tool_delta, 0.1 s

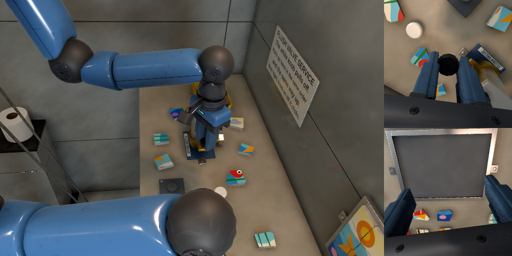R 29 524 164, 0 100 0, -29 0 96, 94. L 69 552 533, 0 100 0, -62 0 79, 27. Base. Camera 722, 4 69 72, 100 -6 0

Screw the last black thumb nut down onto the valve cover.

R500500500 L477532477500500482488 B500500500
